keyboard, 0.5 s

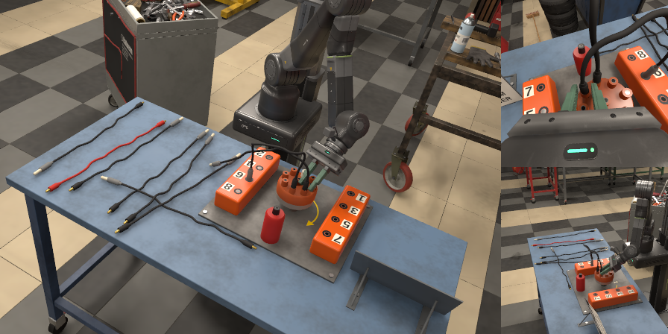R 293 887 1068, -53 64 -55, -72 0 69, 25. Base. Camera 1028, 9 62 78, 99 -14 0

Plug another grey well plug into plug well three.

> d30 r61 w56 i6 q5 j2 z15
